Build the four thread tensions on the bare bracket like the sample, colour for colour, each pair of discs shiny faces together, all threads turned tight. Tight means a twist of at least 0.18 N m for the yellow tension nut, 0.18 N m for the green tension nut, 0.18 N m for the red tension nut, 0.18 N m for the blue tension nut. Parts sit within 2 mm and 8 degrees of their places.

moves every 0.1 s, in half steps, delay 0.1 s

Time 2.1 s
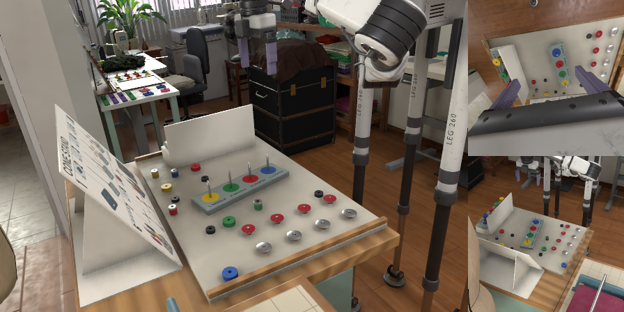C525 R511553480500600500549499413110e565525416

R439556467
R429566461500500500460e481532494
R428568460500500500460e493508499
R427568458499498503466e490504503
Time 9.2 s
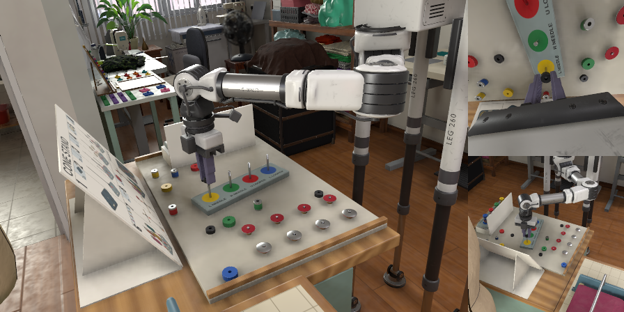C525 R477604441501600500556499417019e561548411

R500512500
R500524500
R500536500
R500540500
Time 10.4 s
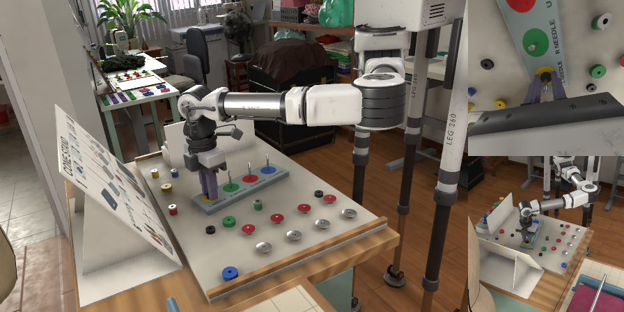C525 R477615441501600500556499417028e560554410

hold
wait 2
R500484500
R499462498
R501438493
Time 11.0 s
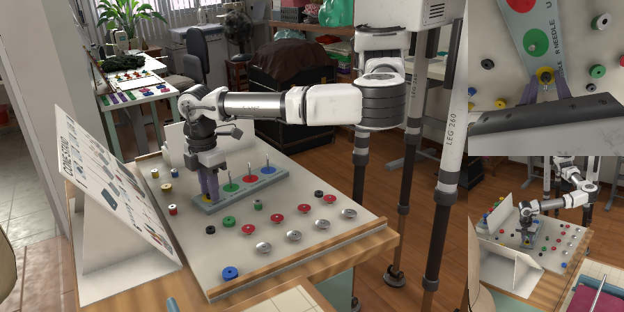C525 R477614441501600500556499417032e560553410

R501430481
R502452453
R501484427
R501516406
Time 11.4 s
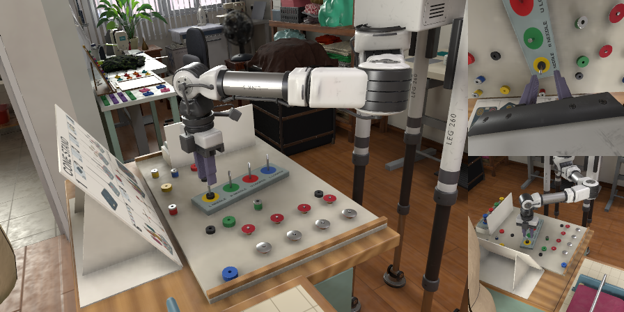C525 R477601436501600500556499417032e562547410

R503538401
R503546414498498501500
R501542436
R501536465
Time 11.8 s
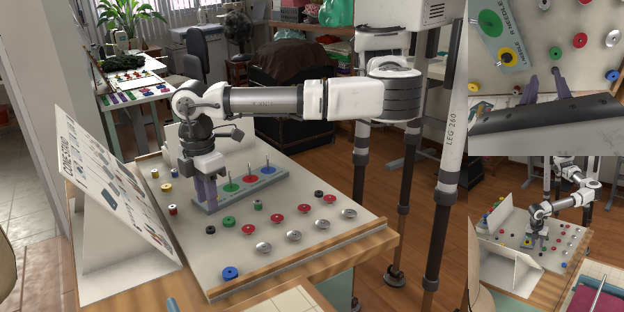C525 R478607417501600500557500418032e566551408

R500530487500500500500
R500516500
hold
R500500500
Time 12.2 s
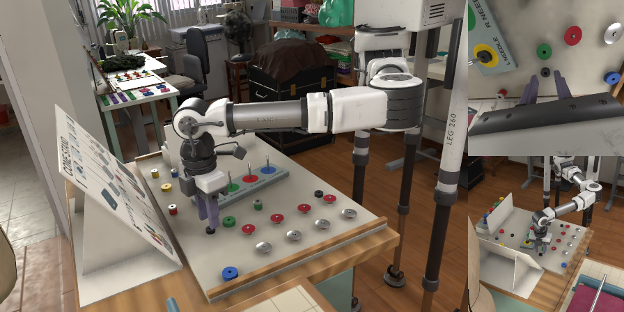C525 R478613412501600500557500418032e567554408

hold
R500502500
R501514502
R501524502
R499526503
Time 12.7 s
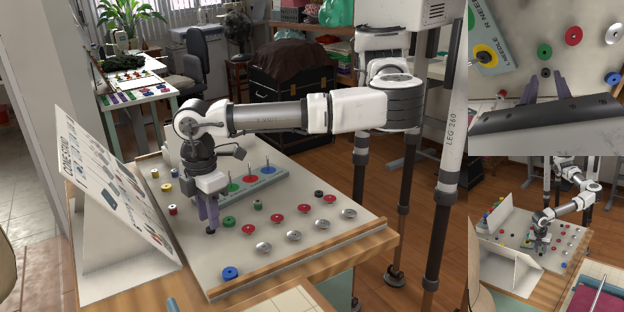C525 R478614412501600500557499418032e567555408

R498522501
hold
R500504500
hold
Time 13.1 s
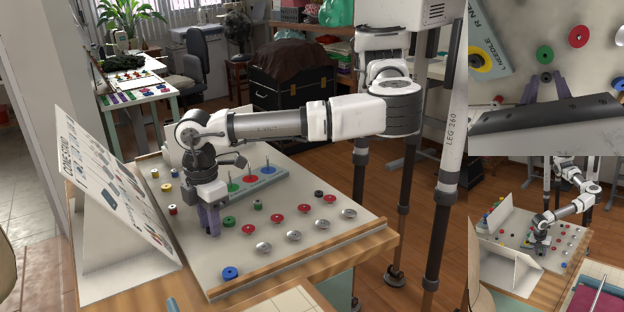C525 R478619413501600500557499418032e567557408

hold
R500500500500500500468
hold
hold
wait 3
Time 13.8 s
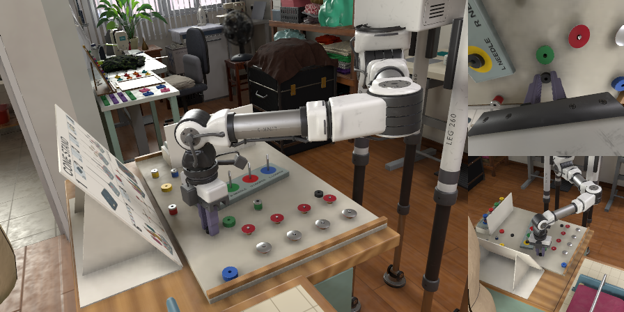C525 R478619413501600500557499418020e567557408

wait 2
R501490502
R504480507
R511468528
R517462552
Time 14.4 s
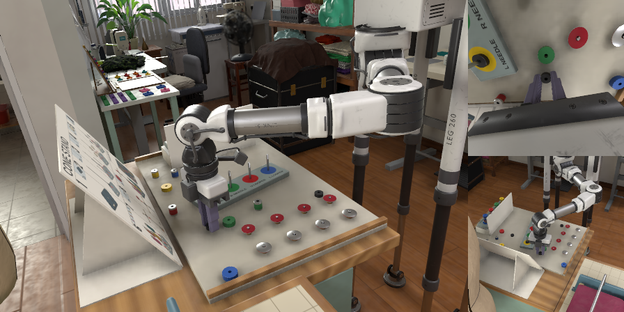C525 R478616414501600500557499418019e567556408

R523458572500502500500
R527458583
R527456588502502499500
R527458588502502499500
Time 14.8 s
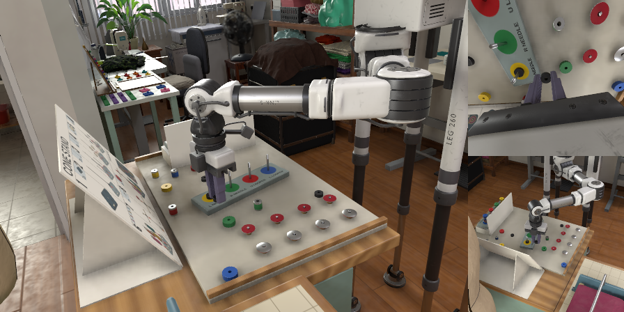C525 R483607429500600499556499417019e570551407

R526460581502504499500e499482503
R524466573e493488504
R518476558
R512492543
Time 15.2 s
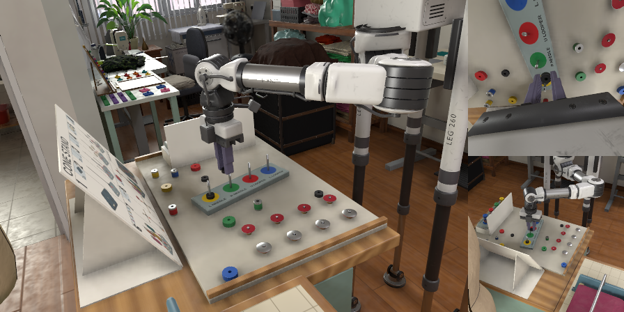C525 R488599446500600500555499416019e569546408

R507508521
R503516505
R500512500
hold
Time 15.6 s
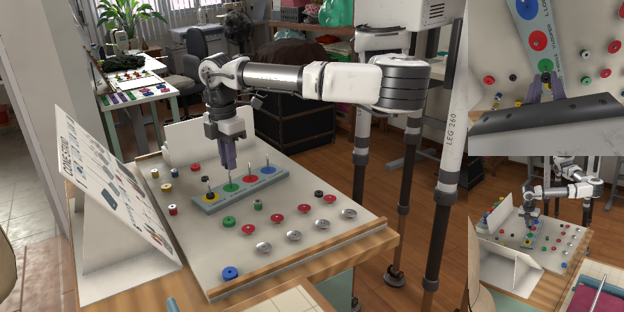C525 R489601450501600500555500416019e568546408

hold
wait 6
R500504500
R500510500
R500514500
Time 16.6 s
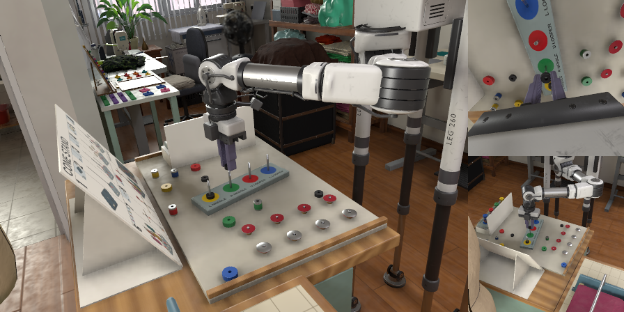C525 R489601450501600500555500416019e568547408

R500516500
hold
R500504500
hold
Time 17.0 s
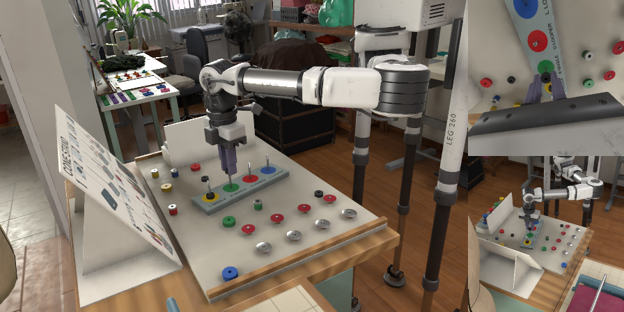C525 R489604450501600500555500416019e568548408

hold
R500512500
R500524500
R500536500
R500540500
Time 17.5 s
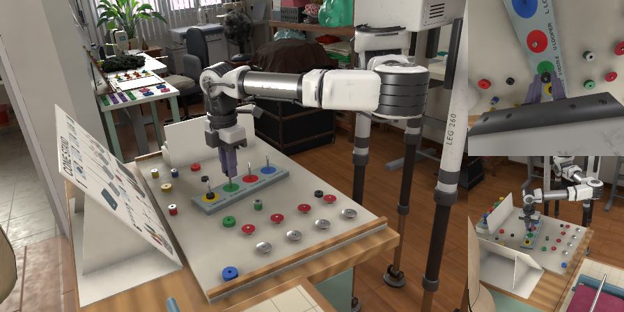C525 R489606450501600500555500416019e568549408

R500534500
R500524500
R500516500
R500510500498500501513
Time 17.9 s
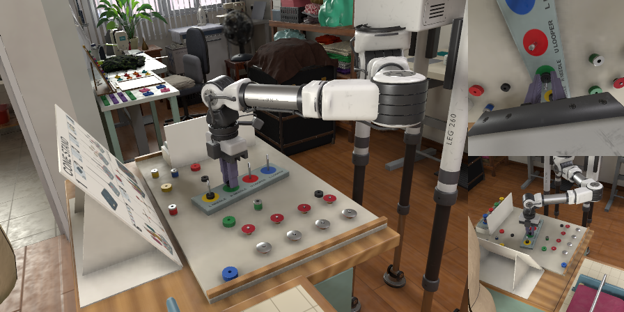C525 R489613450501600500555500416019e568553408

R500506500
R500502500
hold
hold
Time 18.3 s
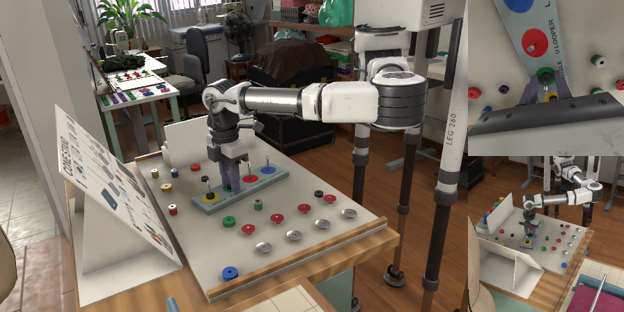C525 R489615450500600499555499416032e568553408

hold
R500486500
R500468500
R499446503
R493432508
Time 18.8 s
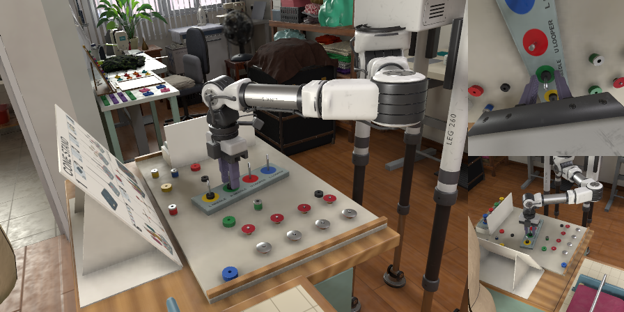C525 R489612450500600499555499416032e568552408

R478444523
R465470540502498499500
R448504556
R441528564500496500500
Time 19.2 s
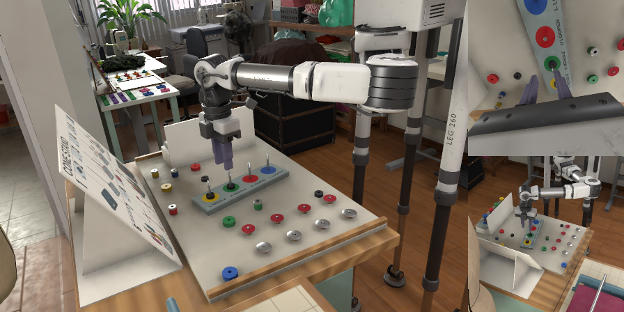C525 R485601454500600500555499417032e563546410

R442546566
R449552557501496502500
R467556539
R483556519
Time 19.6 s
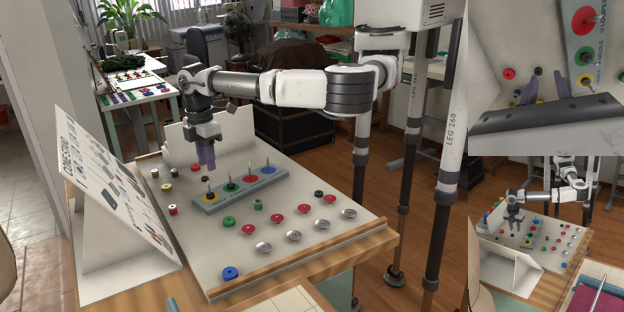C525 R473609467501600500557499418032e547549417

R494544506
R500528500
R502514499
hold
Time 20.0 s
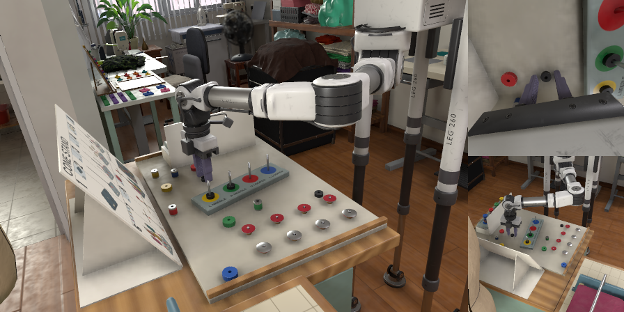C525 R471618470500600500557500418032e544554418

hold
hold
R500498500500500500468
hold
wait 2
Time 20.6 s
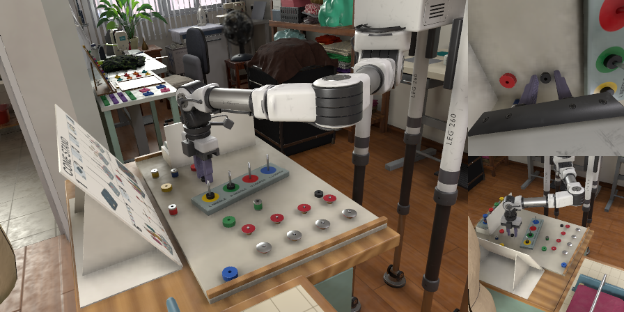C525 R471619469500600500557500418028e544554418

hold
hold
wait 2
R502486499
R507470496
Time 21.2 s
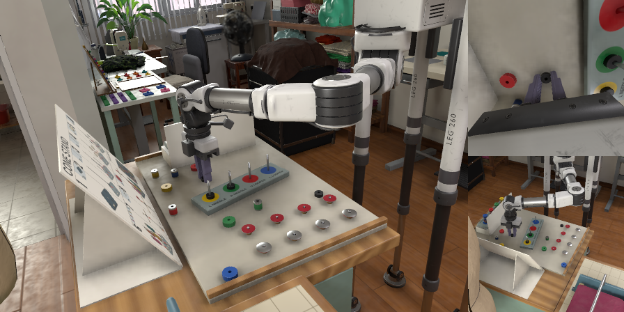C525 R471619469500600500557500418020e544554418

R532452487500498500500
R557444480500496500500
R579444473500496500500
R588450470499496498500
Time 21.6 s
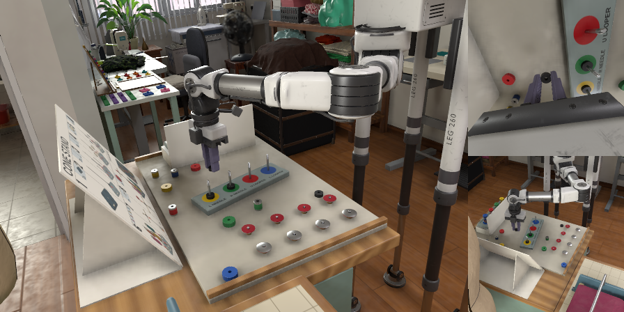C525 R479609467499600500559500419020e551549415

R587456468499494498500
R579462470
R565476478501496497500
R548490483
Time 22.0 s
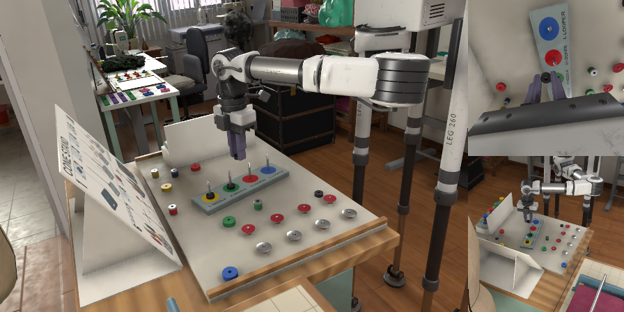C525 R497600461500600499562500421020e568544409

R525506491
R508514498
R500514500
hold
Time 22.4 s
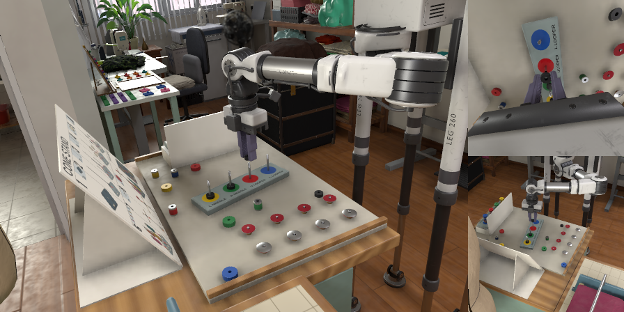C525 R502601459501600500562499422020e574544407

hold
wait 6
R500502500
R500506500
R500512500
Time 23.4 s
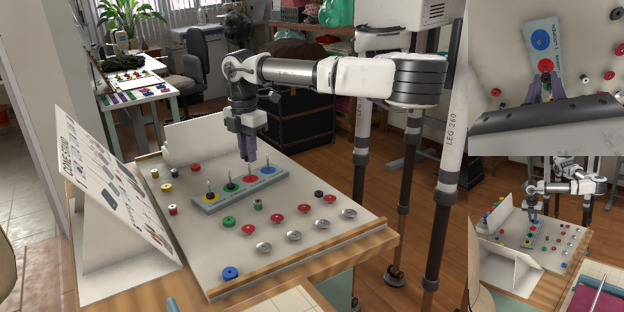C525 R502602459501600500562499422020e574545407

R500516500
hold
R500504500
hold
